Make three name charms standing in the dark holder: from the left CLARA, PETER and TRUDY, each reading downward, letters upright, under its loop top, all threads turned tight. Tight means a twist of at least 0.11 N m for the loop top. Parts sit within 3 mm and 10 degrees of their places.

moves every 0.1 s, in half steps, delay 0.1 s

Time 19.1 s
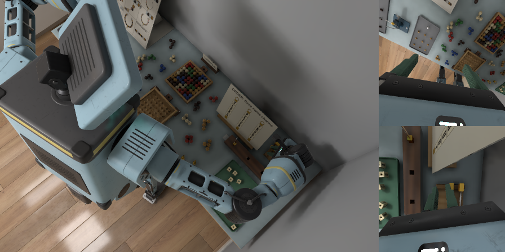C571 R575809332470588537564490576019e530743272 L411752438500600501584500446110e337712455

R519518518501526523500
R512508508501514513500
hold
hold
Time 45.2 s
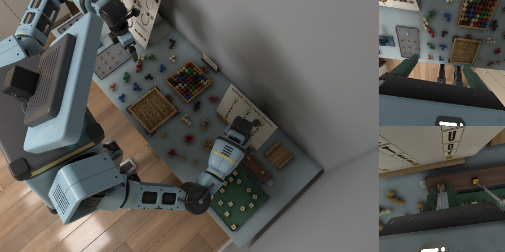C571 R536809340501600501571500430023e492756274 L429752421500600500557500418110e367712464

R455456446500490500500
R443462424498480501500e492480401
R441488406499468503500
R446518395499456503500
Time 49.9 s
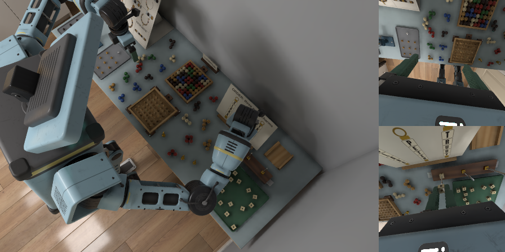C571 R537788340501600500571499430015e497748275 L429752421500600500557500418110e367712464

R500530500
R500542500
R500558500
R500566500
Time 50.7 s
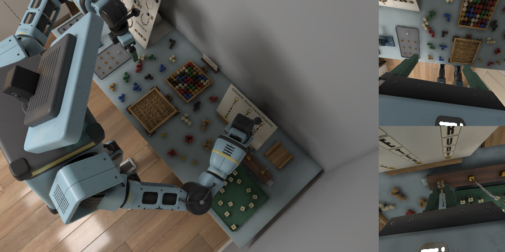C571 R537807340501600500571500430015e493755275 L429752421500600500557500418110e367712464

hold
R500500500500500500510
R500500500500500500508
hold
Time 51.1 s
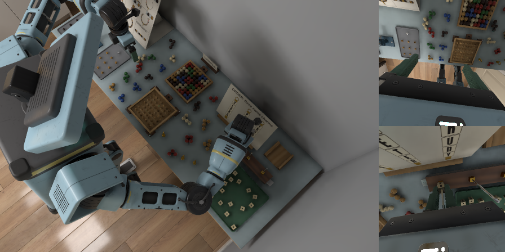C571 R537807340501600500571500430024e493755275 L429752421500600500557500418110e367712464

hold
hold
hold
hold
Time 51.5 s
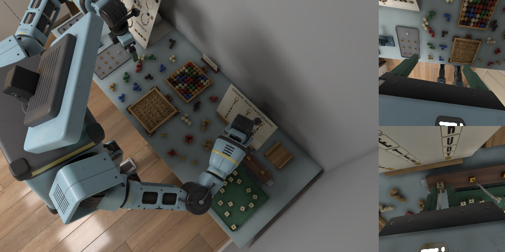C571 R537807340501600500571500430023e493755275 L429752421500600500557500418110e367712464

hold
R483486486
R468474470500504500500
R465474454500528500500e493496440
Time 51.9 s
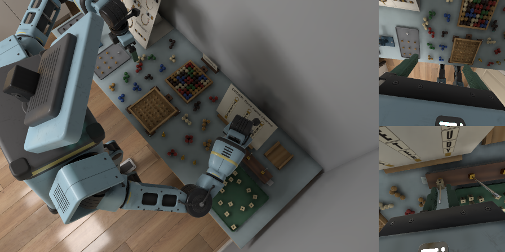C571 R534804337501600500571500429023e493755270 L429752421500600500557500418110e367712464

R471484447500552500500e491498439
R481498452500568500500
R493512459498576501500
R501514462498580501500
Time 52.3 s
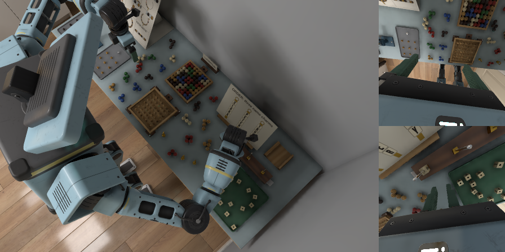C571 R529803327501600500530500404023e490756259 L429752421500600500557500418110e367712464

R502516464500582500500
R502518464500580500500
R503518466500578500500
R503518466500578500500
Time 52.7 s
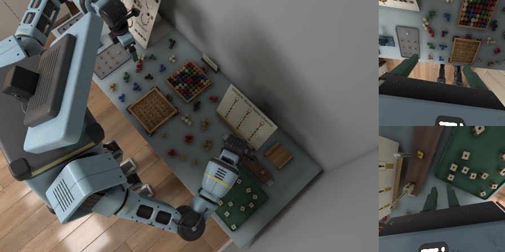C571 R530807319501600500468500405023e486759254 L429752421500600500557500418110e367712464

R502518469500572500500
R502520475500556500500
R502520484500536500500
R501512493500518500500
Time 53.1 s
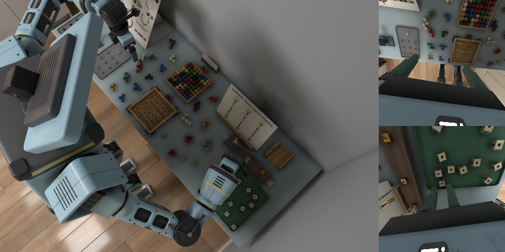C571 R530811313500600500431500427023e483762251 L429752421500600500557500418110e367712464

R499504498
hold
hold
hold
R502516499500498500500
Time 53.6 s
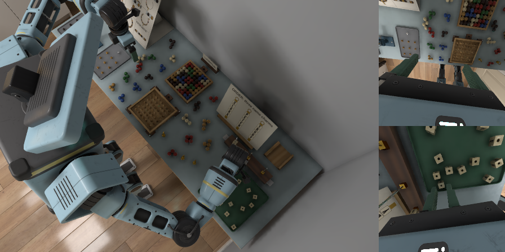C571 R530812313500600500430500429023e483762251 L429752421500600500557500418110e367712464

R503530501498496501500e500502504
R501532502
R502522499
R499514498
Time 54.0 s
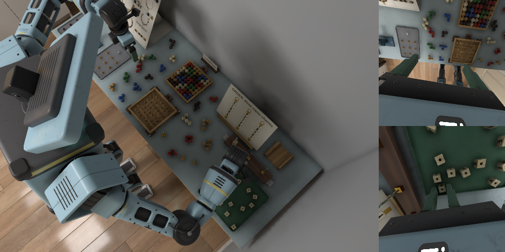C571 R531818313500600499431499428023e483763252 L429752421500600500557500418110e367712464

hold
hold
R500500500500500500477
hold
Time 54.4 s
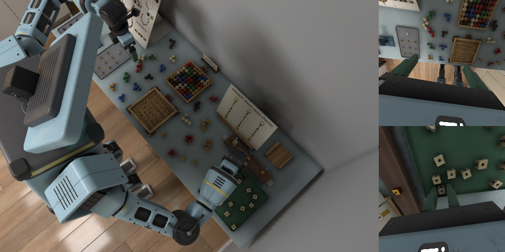C571 R530819313500600500431499428015e482763252 L429752421500600500557500418110e367712464

hold
hold
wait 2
R501472502500496500500
R501444506502490499500
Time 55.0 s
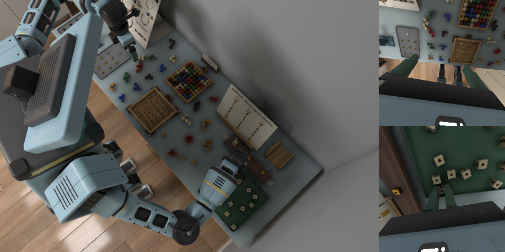C571 R530816313500600500432499427015e483763252 L429752421500600500557500418110e367712464

R505432515502470499500
R504434524500448500500
R506444528498438501500
R506456528498434501500
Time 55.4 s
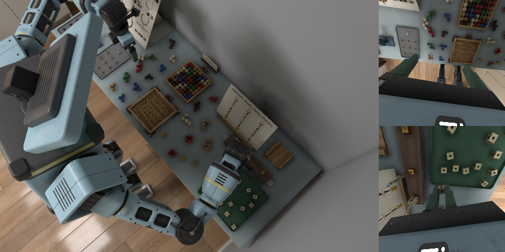C571 R532801318501600499467500406015e487758254 L429752421500600500557500418110e367712464

R506462528501434502500
R506464530503434501500
R504466529500434500500
R506464528500436500500
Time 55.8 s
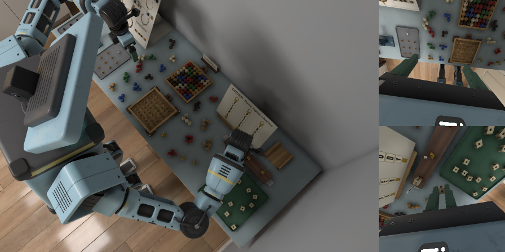C571 R533794324501600500511500401015e491753259 L429752421500600500557500418110e367712464

R507464532500434500500
R506466534500434500500
R509468542500436500500
R513470551502440499500
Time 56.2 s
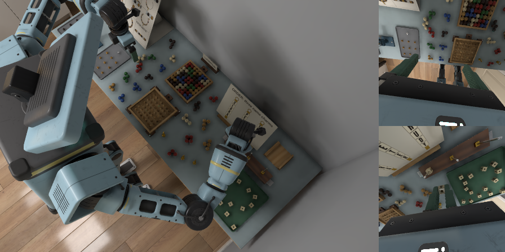C571 R535785333501600500562499421015e495749266 L429752421500600500557500418110e367712464

R513482551500460500500
R513496545500484500500
R509500526
hold
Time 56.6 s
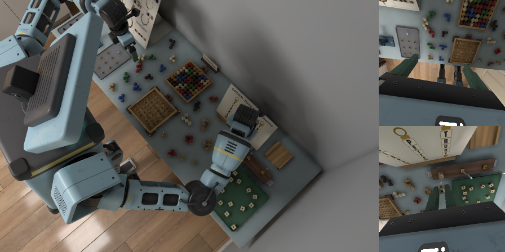C571 R537784341501600500571499430015e497747276 L429752421500600500557500418110e367712464

hold
R499500498500498500500
hold
hold
